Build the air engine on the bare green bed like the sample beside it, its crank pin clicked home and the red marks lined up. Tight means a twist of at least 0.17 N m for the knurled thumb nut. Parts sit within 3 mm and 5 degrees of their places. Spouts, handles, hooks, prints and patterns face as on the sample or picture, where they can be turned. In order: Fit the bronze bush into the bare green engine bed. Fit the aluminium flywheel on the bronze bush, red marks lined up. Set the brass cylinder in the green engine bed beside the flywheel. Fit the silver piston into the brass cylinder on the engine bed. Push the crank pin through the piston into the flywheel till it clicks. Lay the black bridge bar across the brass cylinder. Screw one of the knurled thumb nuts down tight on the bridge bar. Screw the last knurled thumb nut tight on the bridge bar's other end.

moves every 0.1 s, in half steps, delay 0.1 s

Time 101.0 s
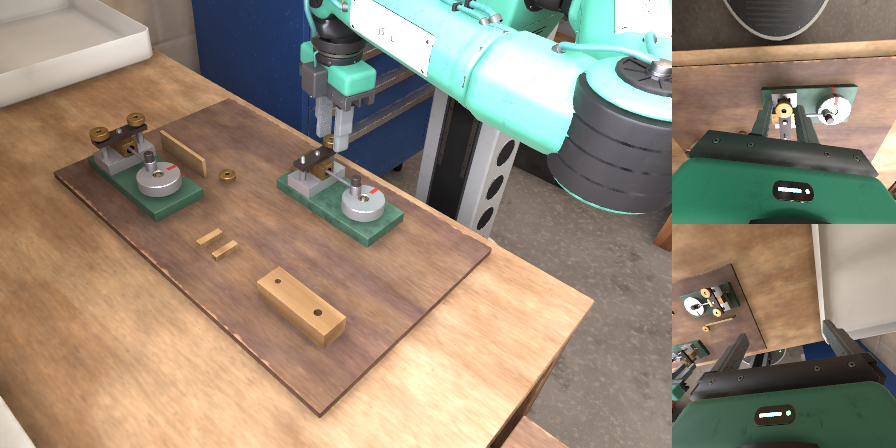C542 R395561456500600500431500572110e412530545 L503608410499600500565501424033e560554337

L502498500500392500500
L504498499502392500500
L502500502502394500500e500502498
L502498500500406500500
L502498500500424500500
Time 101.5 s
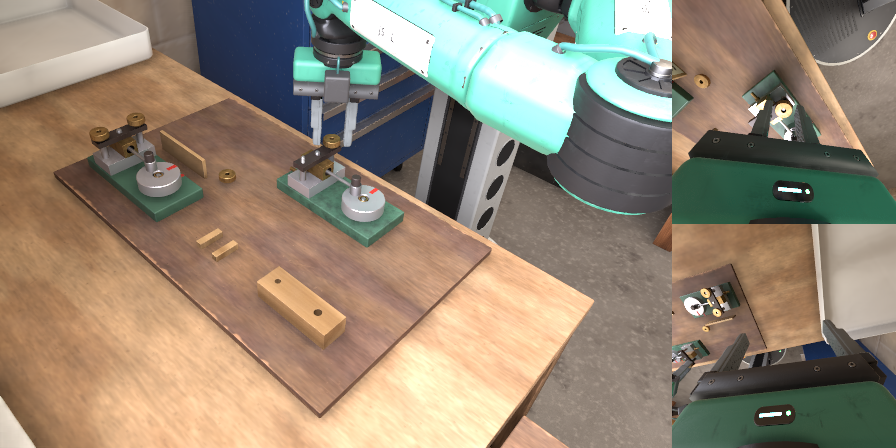C542 R395561456500600500431500572110e412530545 L503608410499600500599501511033e560554337

L502498502500456500500
hold
L502498500500498500500
L502500500500500500467
hold
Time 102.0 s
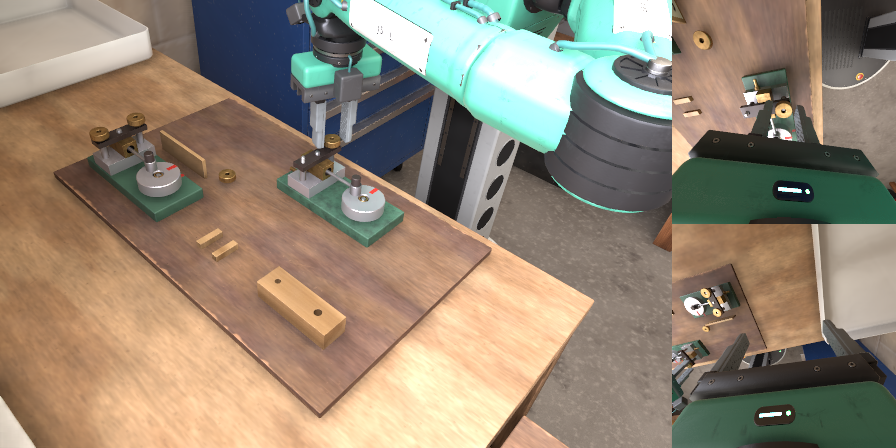C542 R395561456500600500431500572110e412531544 L503608410499600499589501546033e560554337

hold
hold
hold
hold
L504498499500518500500
L504498499500534500500
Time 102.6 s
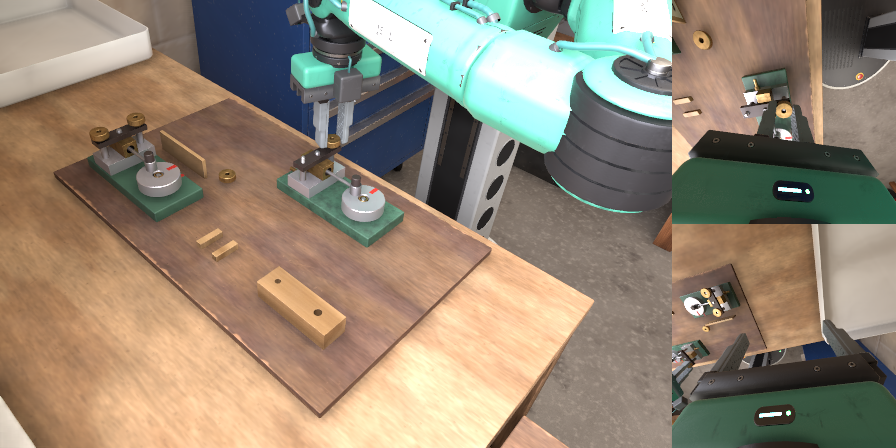C542 R395561456500600500431500572110e412531544 L503608410499600499591501541022e560554337

L502498500500540500500
L502498502500540500500
L502498500500486500500
hold
hold
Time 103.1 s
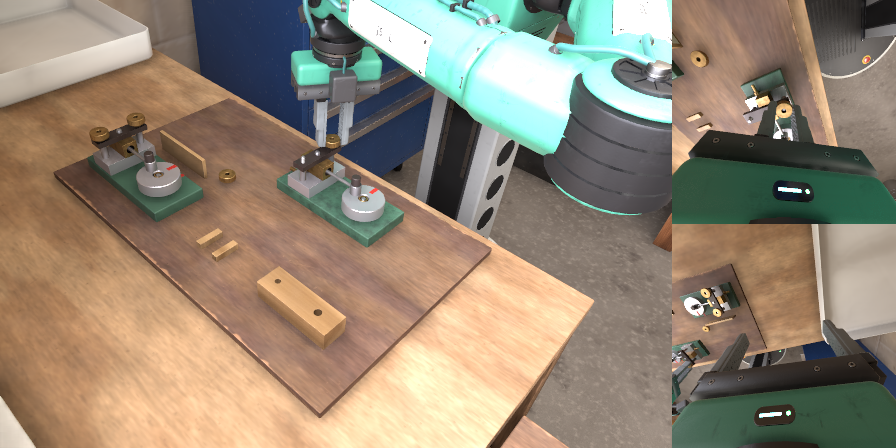C542 R395561456500600500431500572110e412531544 L503608410499600499595501533022e560554337

hold
hold
L504498499500514500500
L504498499500528500500
L504498499500536500500
L502498500500534500500
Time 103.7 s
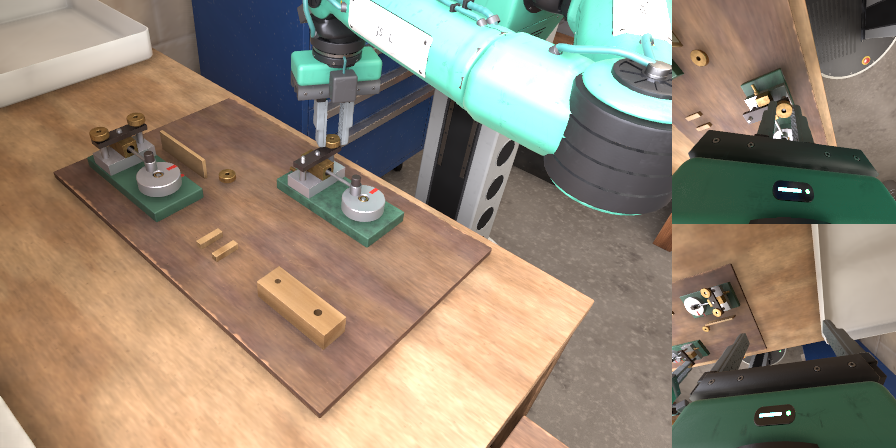C542 R395561456500600500431500572110e412531545 L503608410500600500597501525022e560554337

L502498500500524502500
hold
hold
L502498500500502500510
L502498500500502500509
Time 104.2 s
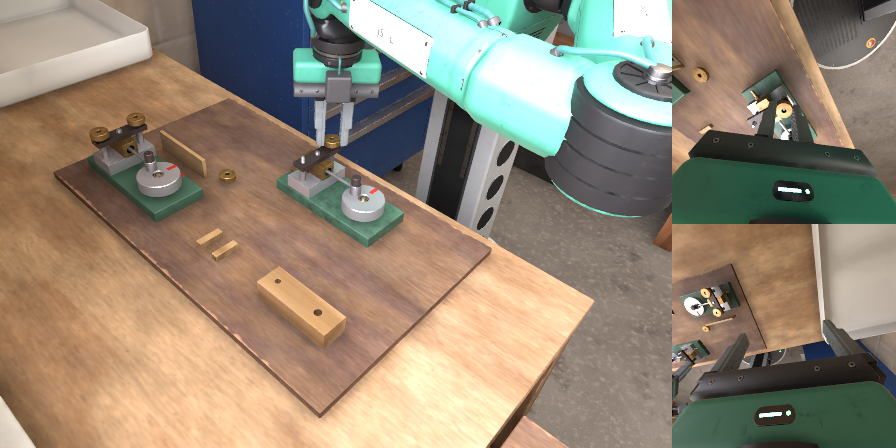C542 R395561456500600500431500572110e412531544 L503608410499600500600501510022e560555337

hold
hold
L504496501
L502482502
L498470500498496500500
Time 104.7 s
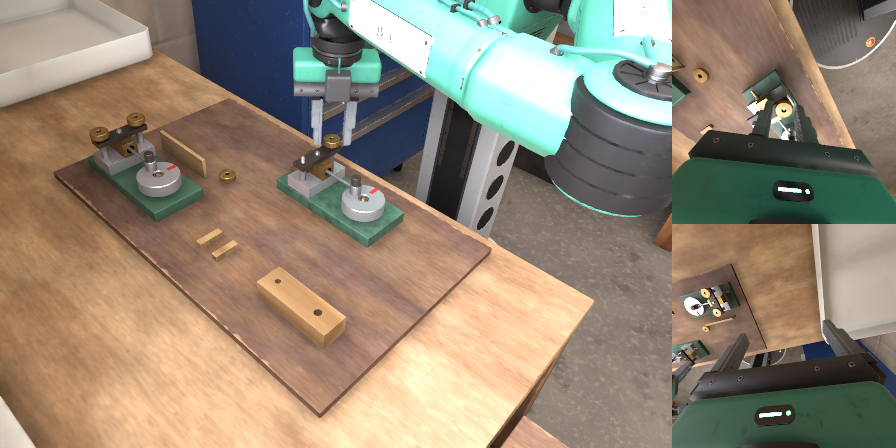C542 R395561456500600500431500572110e412531544 L503608410499600500600501509031e560554337

L486468498498488500500
L471476498500478500507
L459486498500470500500e473490510
L453496497500466500500e470490513
L449506498500464500500
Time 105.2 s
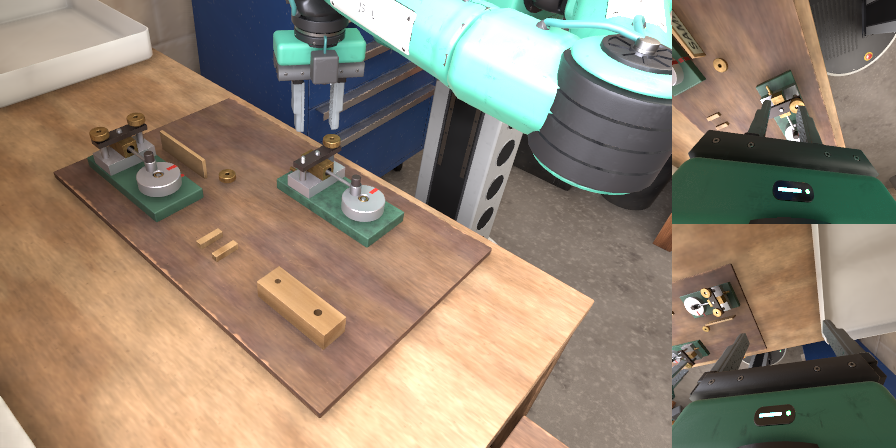C542 R395561456500600500431500572110e412531544 L496602410500600499597501526038e556551339

L449510498500464500500
L451514497500464500500
L451516497500464500500
L451520497500464500500
L451522497500464500500
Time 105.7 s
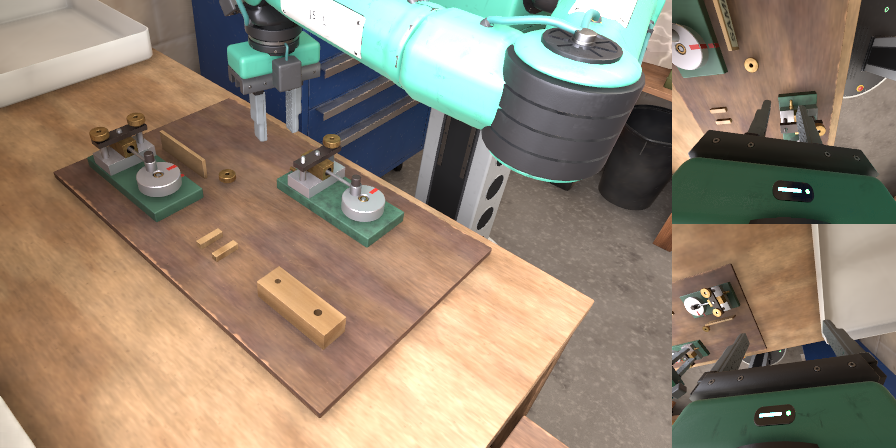C542 R395561456500600500431500572110e412531544 L481606409501600499581500559038e545552344

L451524495498464500500
L451528497498464502500
L453534497500466502500
L459538496500468500500
L469536499500476500500
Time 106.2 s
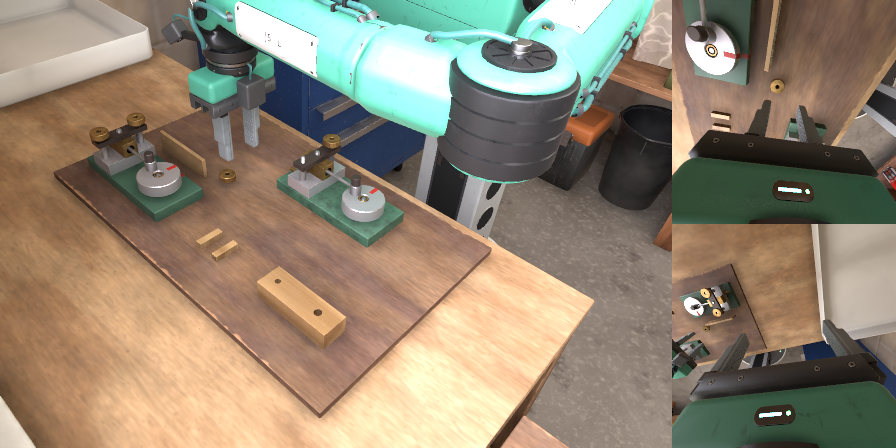C542 R395561456500600500431500572110e412531544 L469614408501600499561500580038e539556347

L482532501500486502500
L492522499500494502500
L500512500
L502504500
hold
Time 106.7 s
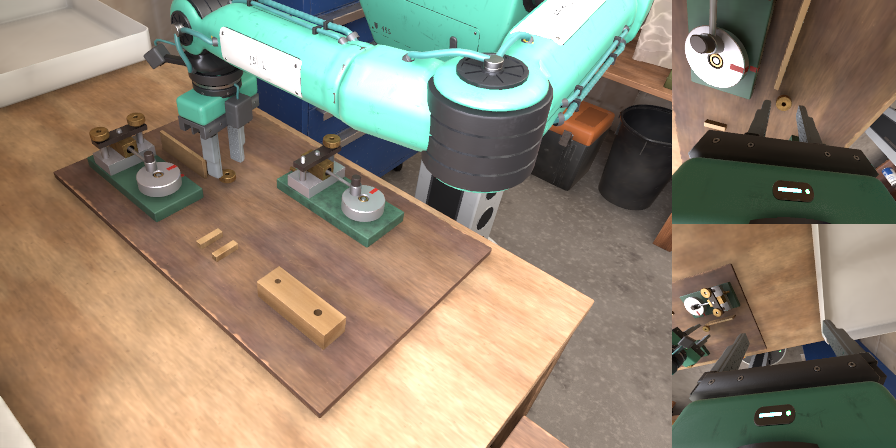C542 R395561456500600500431500572110e412531544 L465620408501600499553500585038e536560350

hold
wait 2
L502512500e500500500
L502526500498500502500
L502526500
L504516499
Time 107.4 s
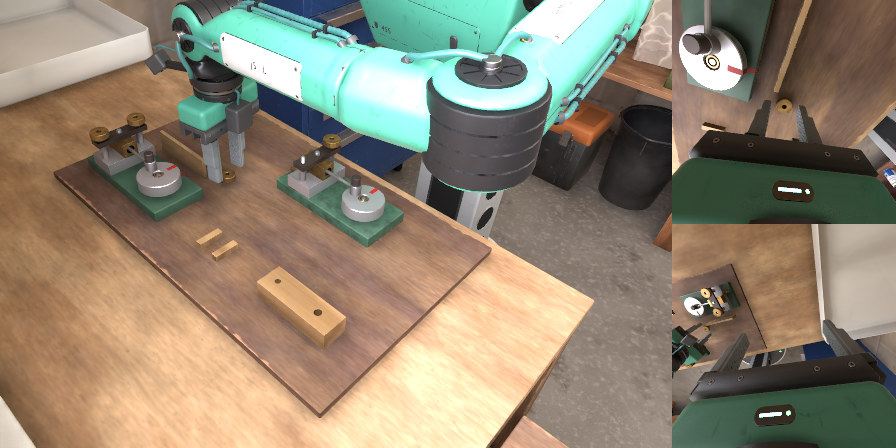C542 R395561456500600500431500572110e412530544 L465623408500600499553501585038e536561350

hold
hold
L502498502500500500462
hold
hold
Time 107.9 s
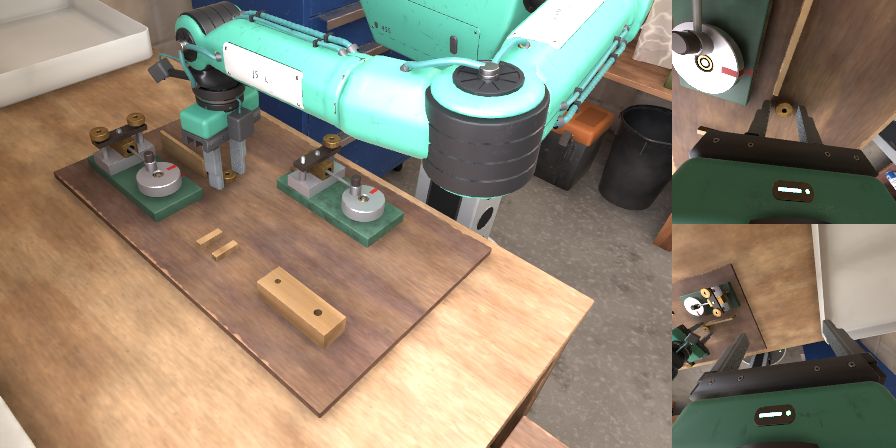C542 R395561456500600500431500572110e412531544 L465625408500600498553501585030e536562350

hold
L502496500
L506482499500496500500
L514464496500490500500
L525450492500480500500
L535446491500472500500
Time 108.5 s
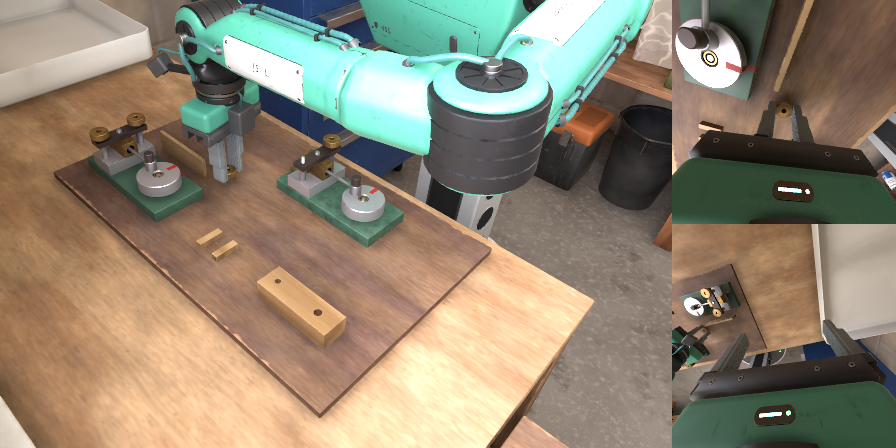C542 R395561456500600500431500572110e412531544 L466622407500600498550501587023e537560349

L543450489500466500500
L545458489502464500500
L545464487502462500500
L545466487500462500500
L545470487500462500500e532480483
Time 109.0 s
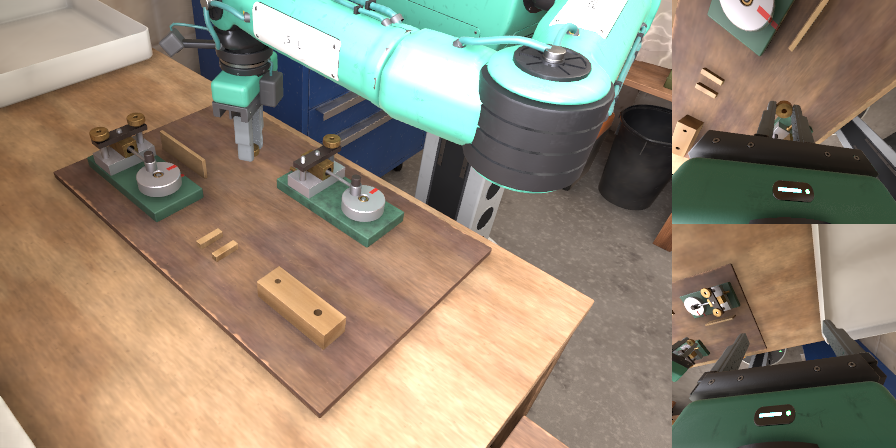C542 R395561456500600500431500572110e412531544 L476610405500600499521501598023e545555344

L543472487500464498500
L545476489500464498500
L545478489500464500500
L543484487500464500500
L539490488500466500500
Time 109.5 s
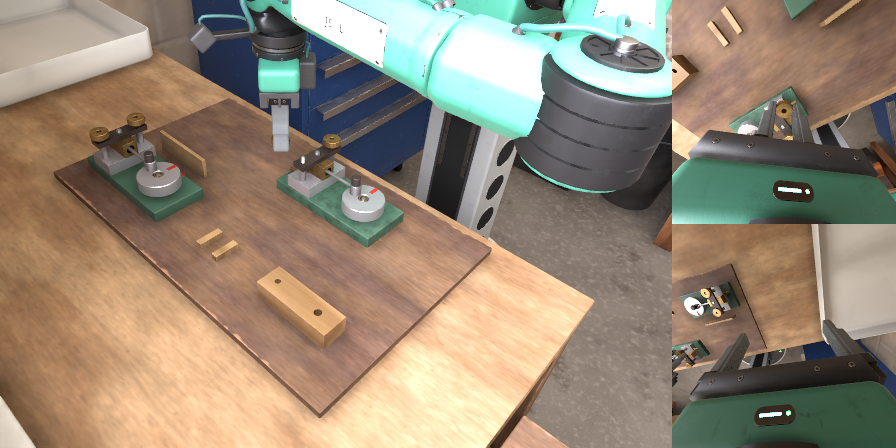C542 R395561456500600500431500572110e412530545 L488603401500600499485501599023e556551338

L531500491500474500500
L523506494500484500500
L514510498500492500500
L506508499500496500500
L502506500
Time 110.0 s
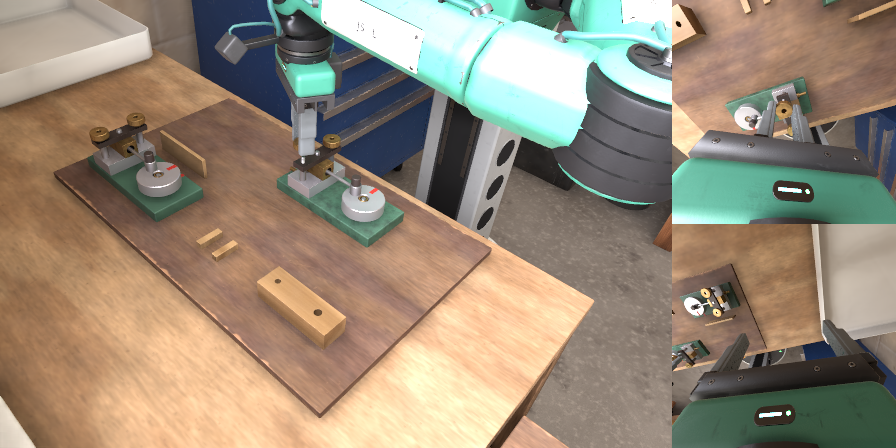C542 R395561456500600500431500572110e412530545 L493604399500600499468501595023e561551337

hold
hold
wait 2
L502500502
L504506501
L504510501502500502500
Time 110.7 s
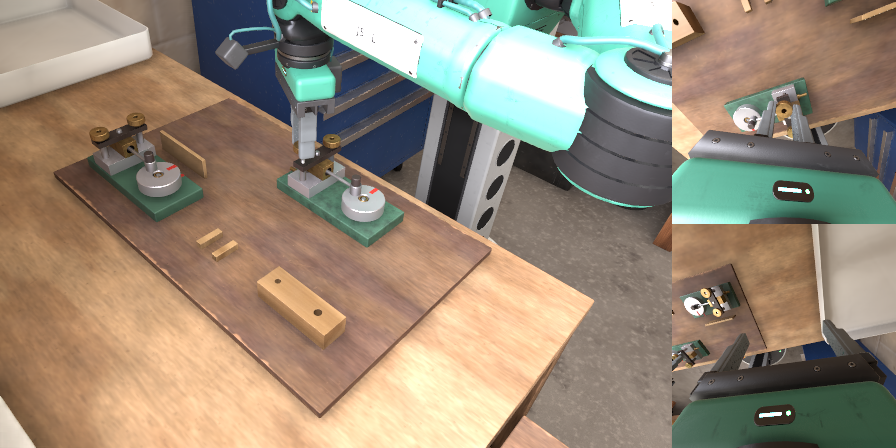C542 R395561456500600500431500572110e412530545 L493605399501600499467501595023e561552337

L504510499
L502508500
L502508500
L502506502
L502498500
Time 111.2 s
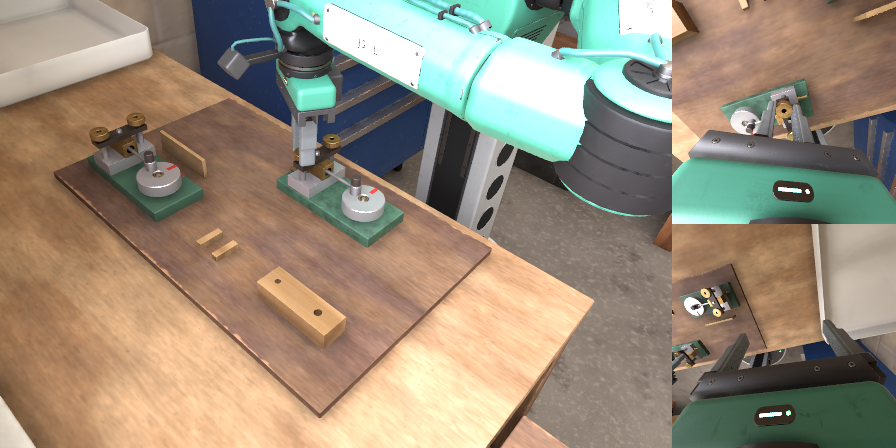C542 R395561456500600500431500572110e412530545 L494608399500600500467500594023e561554337

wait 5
L502498500500506500500
L502498500498530500500
L502498500498558500500
L502498500500586502500
L502498502500602502500
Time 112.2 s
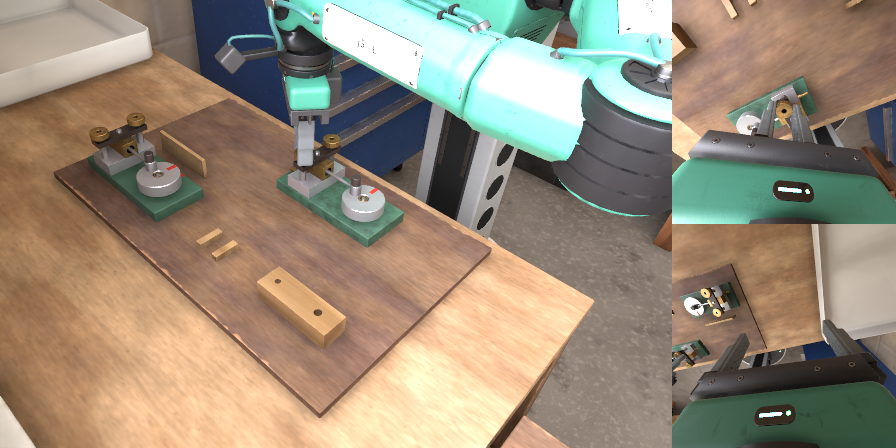C542 R395561456500600500431500572110e412530545 L493608399500600499496501600023e561554337

L504498501500610500500e498494500
L502498502500610500500
L502498502500610500500
L502498502500612502500
L504498501500612502500e502496500
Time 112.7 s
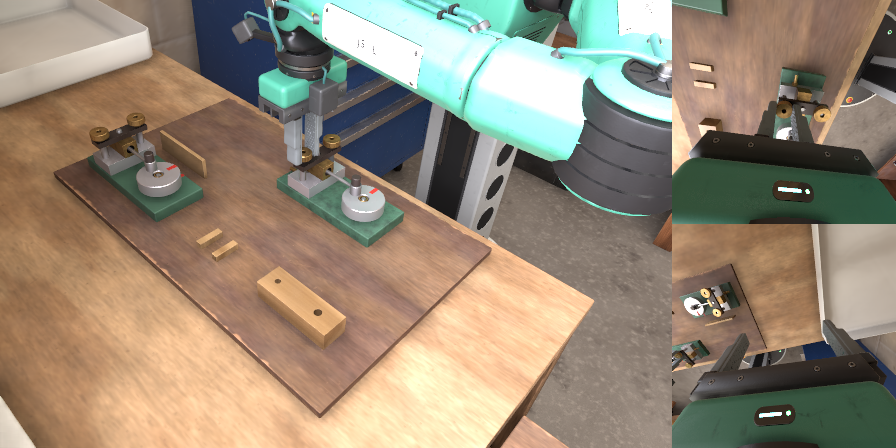C542 R395561456500600500431500572110e412530545 L493608399500600500581500558022e561554337

L504498501500610502500
L504498501498610500500
L504498501498612502500
L504498501500610502500
L504498501500610500500e498496500
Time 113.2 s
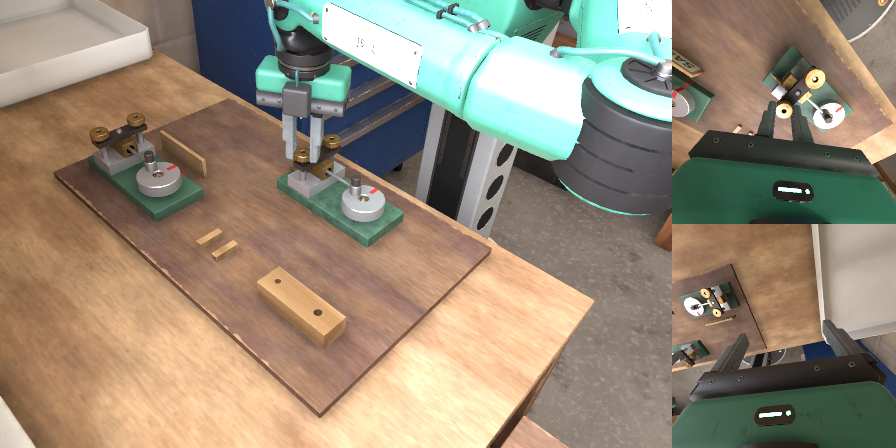C542 R395561456500600500431500572110e412530545 L493608399500600499596500472022e561554337

L504498501500612500500
L504498501500610500500
L504498501500610500500
L504498501500612500500e502496498
L504498501500612500500
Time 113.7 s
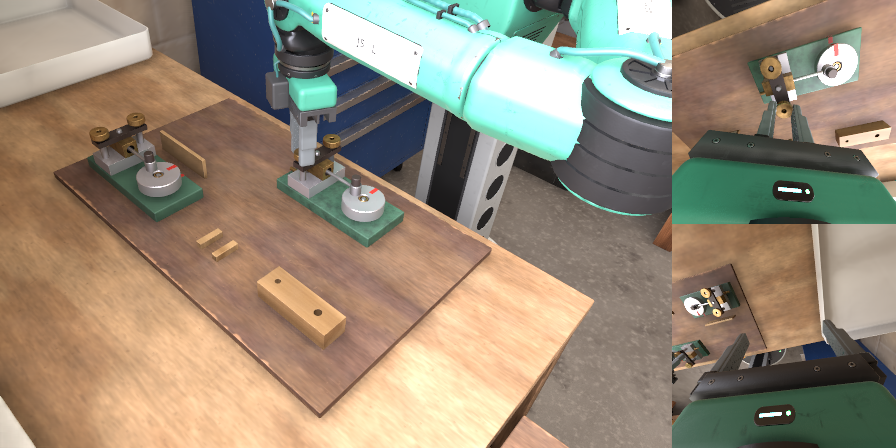C542 R395561456500600500431500572110e412530545 L493608399500600499528499404022e561554337

L504498501500608500500
L504498501500586500500
L504498501502556500511
L504498499502514500500
L502500500500476500500
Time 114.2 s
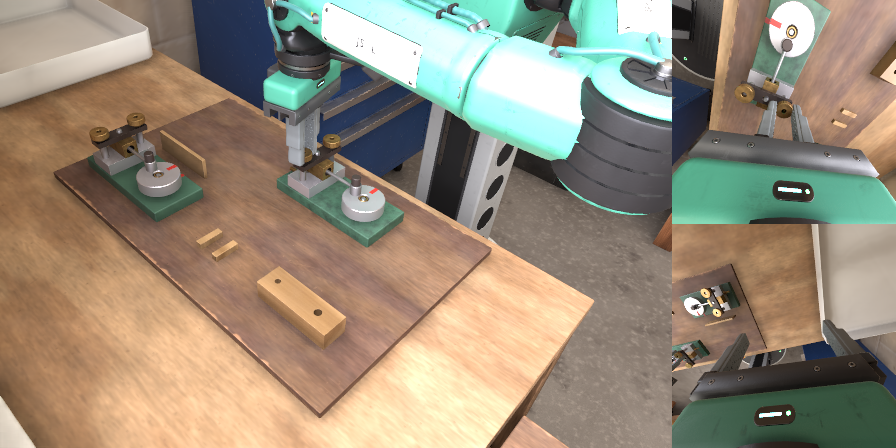C542 R395561456500600500431500572110e412530545 L493608399500600500449500414030e561554337

L500500500500438500500e498494500
L502500500500410500500
L502498500500394500500
L504500501500390500500
L502498500500390500500
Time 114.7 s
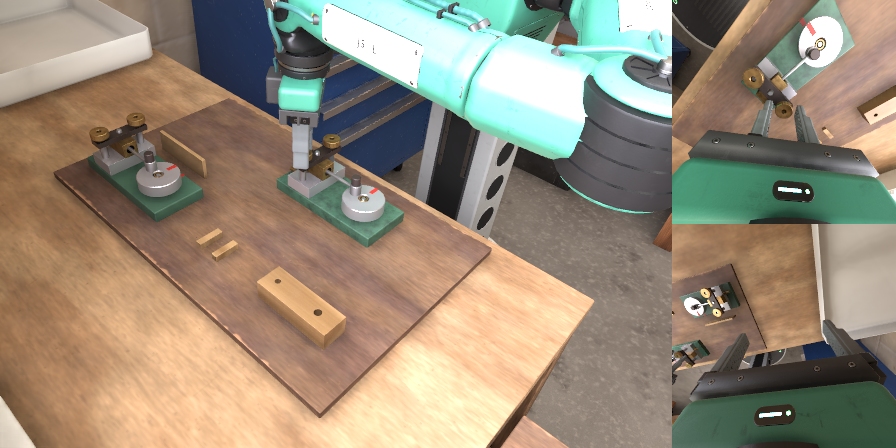C542 R395561456500600500431500572110e412530545 L493608399500600500514500401033e561554337

L502498500500390500500
L502498500500390500500e500500500
L502498500500390500500
L502498500500390500500
L502500502500390500500e498500500
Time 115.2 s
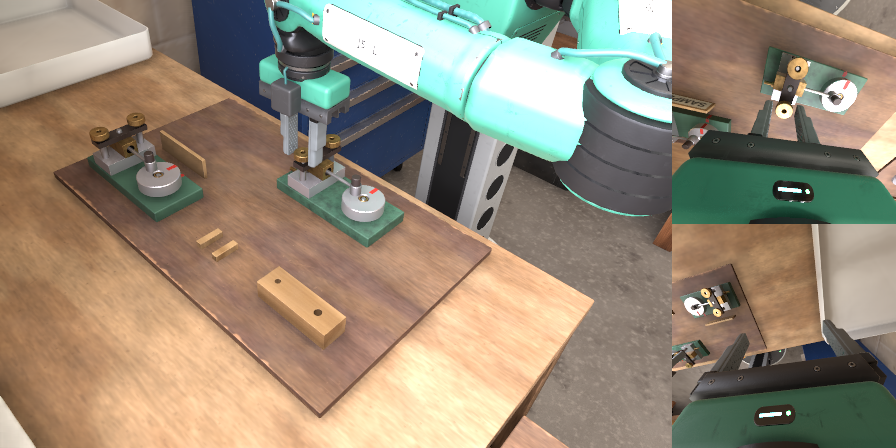C542 R395561456500600500431500572110e412530545 L493608399500600500586500449033e561554337

L502500502500390500500
L502498500500390500500
L502498500500390500500
L504498499502390500500e498500502
L504498499502390500500
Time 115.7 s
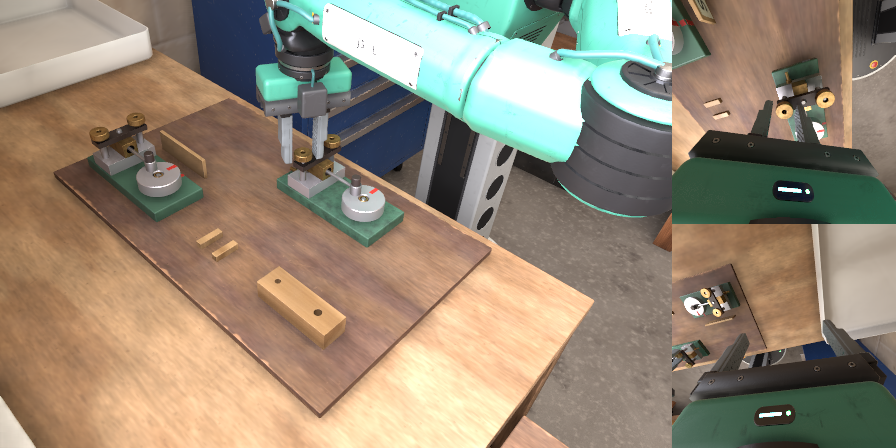C542 R395561456500600500431500572110e412530545 L493608399499600499589501545033e561554337

L504498499500390500500
L502500502500390498500
L502500502500392498500e496498501
L502498500500392500500
L502498500500390500500
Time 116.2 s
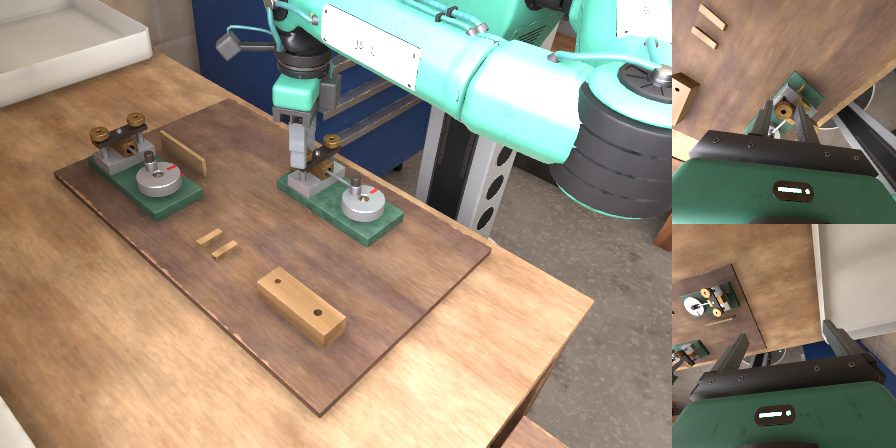C542 R395561456500600500431500572110e412530545 L493608399500600499511501599033e561554337

L502498500500390500500
L502498500500390500500
L502498500500390500500e500502500
L504500499500390500500
L504500499500390502500e506498497
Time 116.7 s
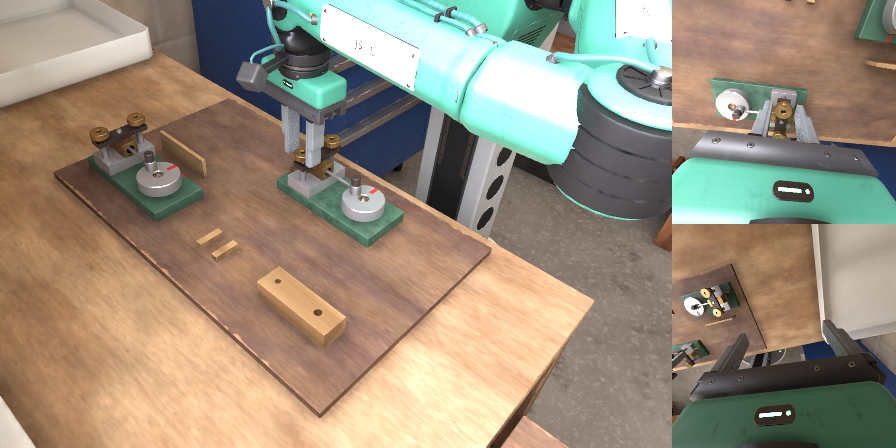C542 R395561456500600500431500572110e412530545 L493608399501600499417501555033e561555337

L502500502500392502500
L502498502500406500500
L502496500502424500500
L504498499502456500500
L502498500500484500500
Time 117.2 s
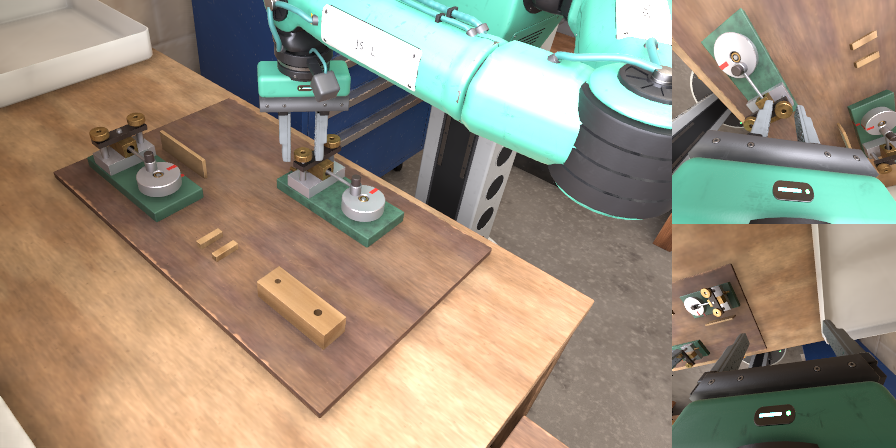C542 R395561456500600500431500572110e412531544 L493608399500600500403500476033e561555337

hold
L502500502500500500467
hold
hold
L502498500
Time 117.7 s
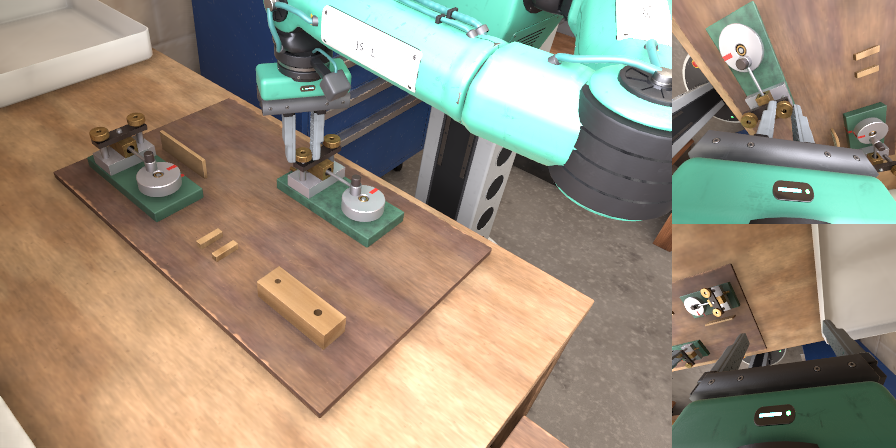C542 R395561456500600500431500572110e412531544 L493608399500600500404500473022e561555337

hold
hold
L502498500500530502500
L502498500500562502500
L502498500500586500500
L502498500498600502500
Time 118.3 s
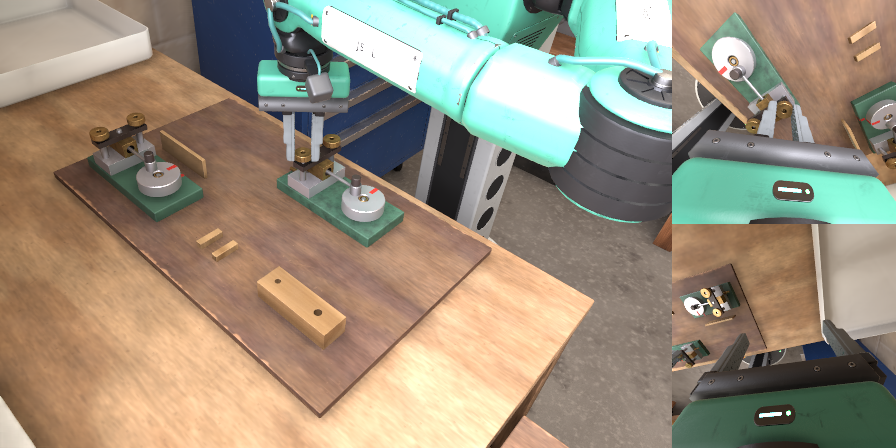C542 R395561456500600500431500572110e412531544 L493608399500600500400500502022e561556337

L502498500500608502500e500494500
L502498500500608500500
L502498500500608502500
L502498500500610502500
L502498500500610502500
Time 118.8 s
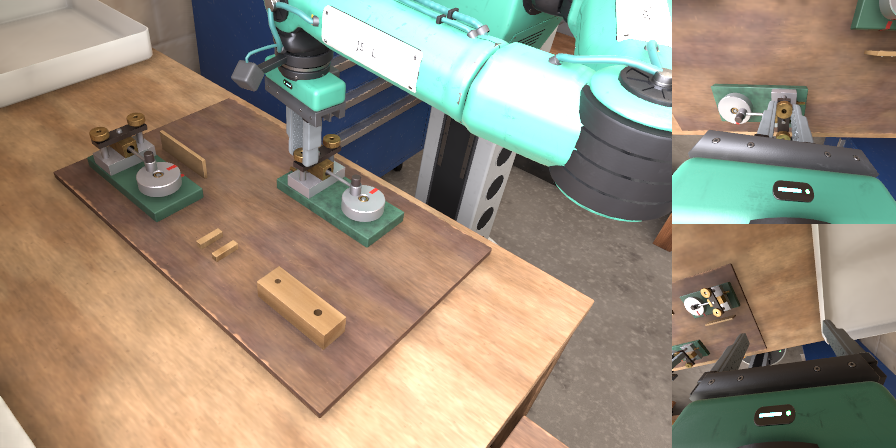C542 R395561456500600500431500572110e412531544 L493608399501600500453501588022e561556337

L500498500500608502500e500496500
L500498500500608502500
L500498500500608502500
L500498500500608502500
L500498500500608502500e504498497
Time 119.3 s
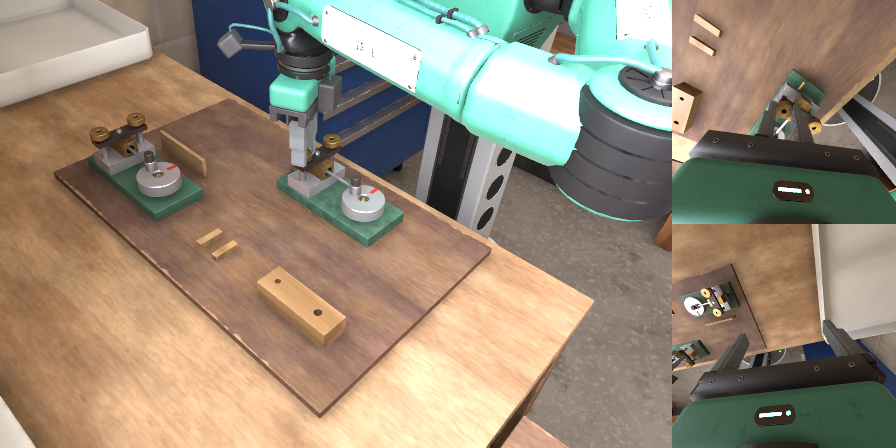C542 R395561456500600500431500572110e412531544 L493608399501600499548500588022e561556337

L500498500500610502500
L500498502500610502500
L500498502500610502500
L502498502500608502500e502500500
L502498502500610502500
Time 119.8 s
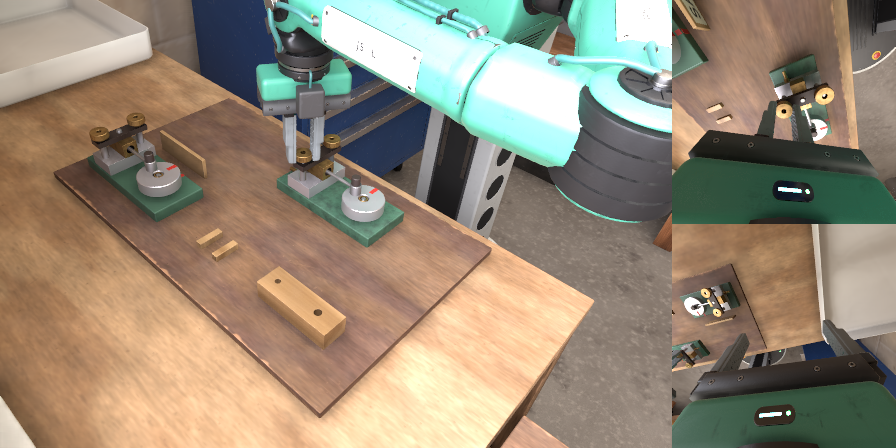C542 R395561456500600500431500572110e412531544 L493608399500600499600500508022e561555337

L502498502500610502500
L502496502502608500500
L502496502502608500500e500498500
L502496502500610502500
L502496502500610502500
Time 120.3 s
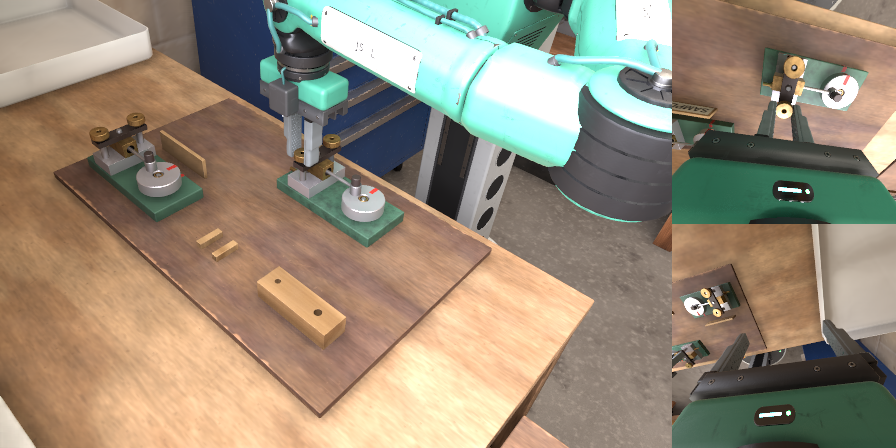C542 R395561456500600500431500572110e412530545 L493608399500600500569499428022e561555337

L502496502500610502500
L502496502500610502500e504496497
L502496502500608502500
L502496500500604500500
L502496500500584500500
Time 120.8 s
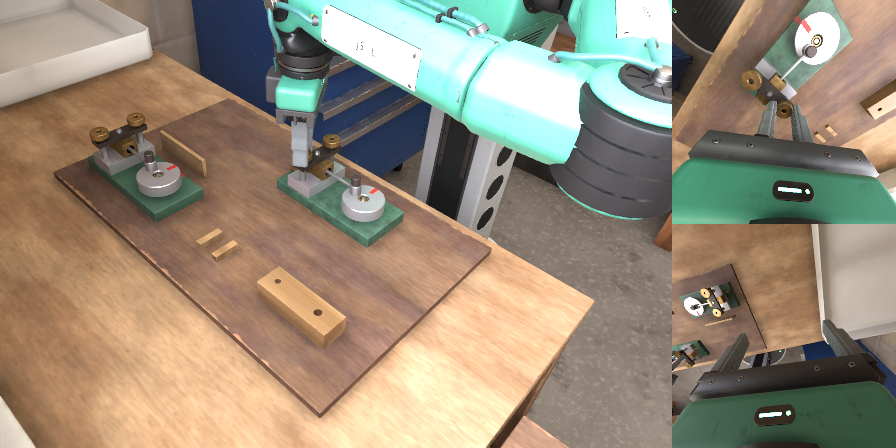C542 R395561456500600500431500572110e412531545 L493608399500600499470499405022e561555337

L504496499500556500511
L504496499500512500500
L502496500500470500500
L502498500502432500500e500494500
L502500500502406500500
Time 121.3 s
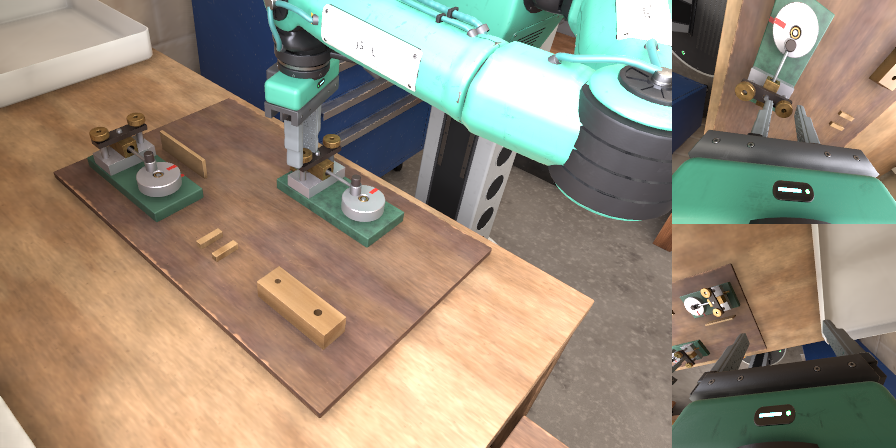C542 R395561456500600500431500572110e412531544 L493608399500600500470500405033e561555337

L504500499500394500500
L502498502500392500500
L502498502500392500500
L502498500500392500500
L504500499500392500500e500496500
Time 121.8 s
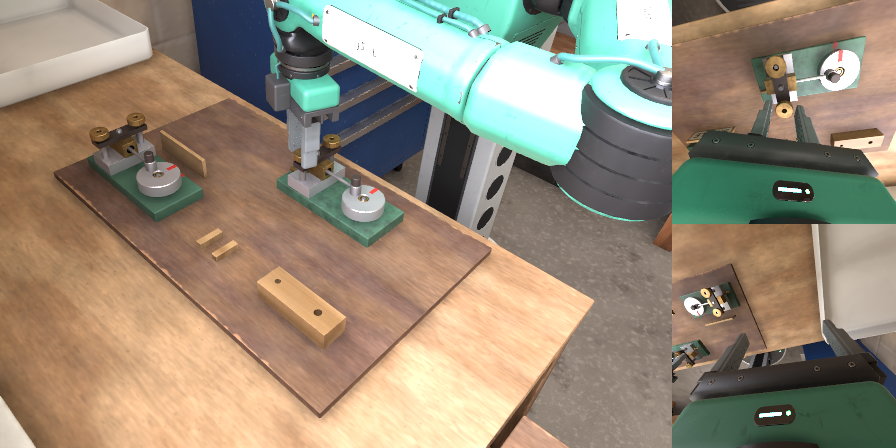C542 R395561456500600500431500572110e412531544 L493608399500600500555500416033e561555337

L504500499500392500500
L502498502500390498500
L502498502500390498500
L502498500500390500500
L502498500500390500500
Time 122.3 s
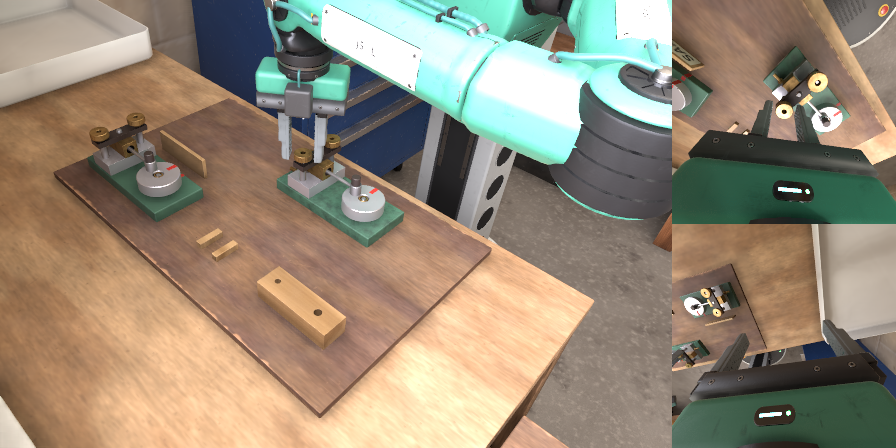C542 R395561456500600500431500572110e412531544 L493608399500600499600500510033e561555337

L502498500500392500500e498496500
L502500500500392500500
L504498499500392500500
L504498501502392500500
L502498502500392500500
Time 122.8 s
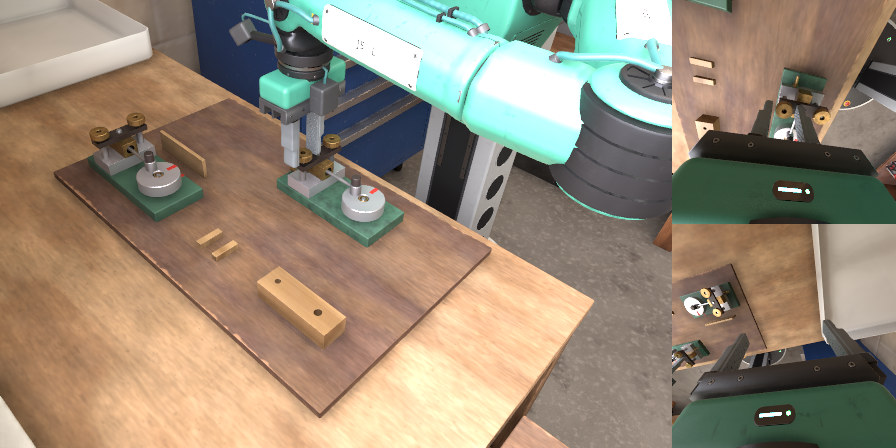C542 R395561456500600500431500572110e412531544 L493608399500600500547500588033e561555337

L502500500500390500500
L502498500500392500500e500498500
L502498500502390500500
L502498500500392500500
L504500499500392500500
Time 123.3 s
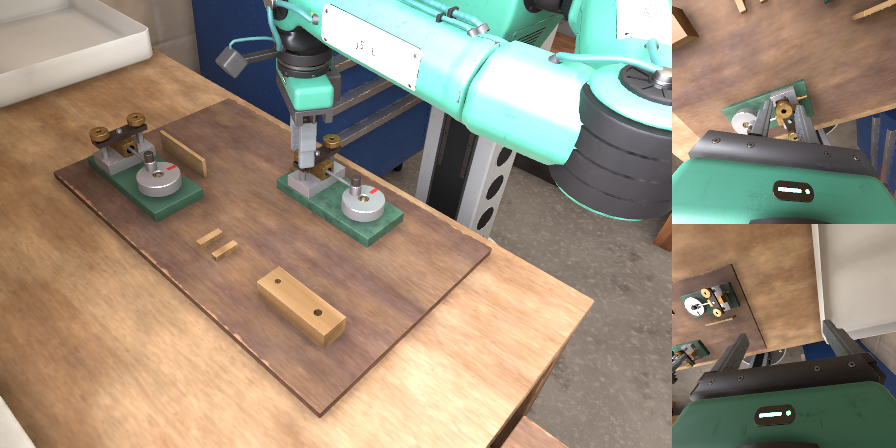C542 R395561456500600500431500572110e412530544 L493608399500600500461500592033e561555337

L502498502500390500500e502498498
L502500502500392500500
L502498500500392500500
L502498500500392500500
L502498500502406500500
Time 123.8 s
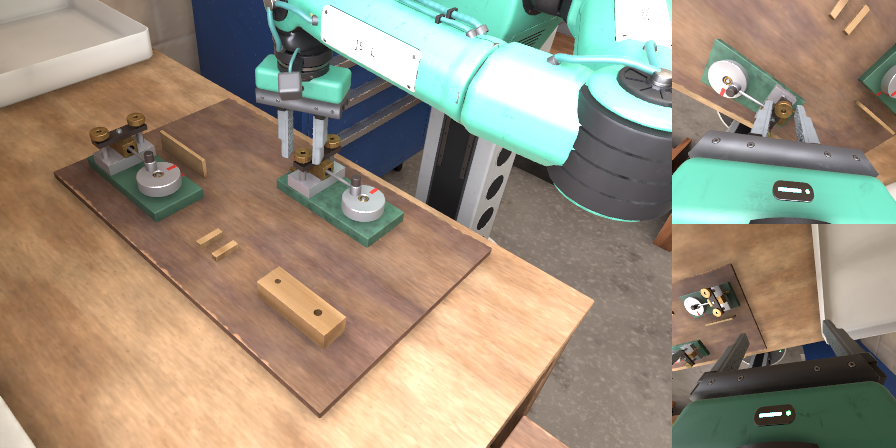C542 R395561456500600500431500572110e412531544 L493608399500600499400500509033e561556337

L502498502502424500500e504498497
L504498499500456500500
hold
hold
L502500500500500500467
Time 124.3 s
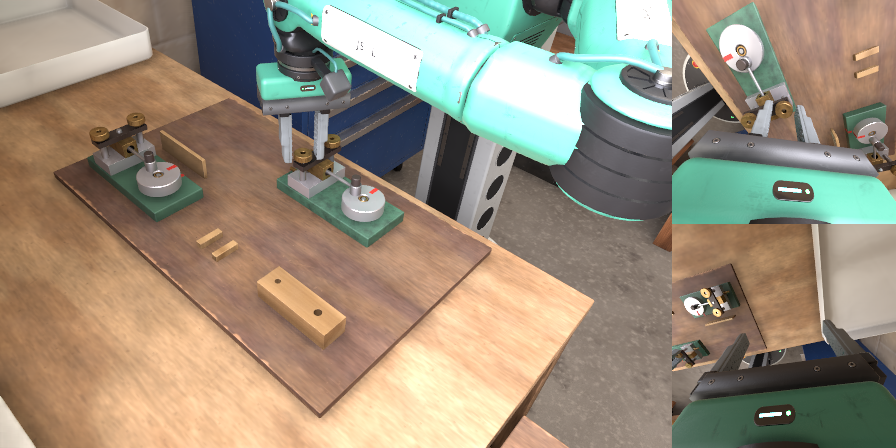C542 R395561456500600500431500572110e412531544 L493608399500600500404500473033e561555337

hold
hold
hold
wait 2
L502498502500530502500
L502498502500562502500
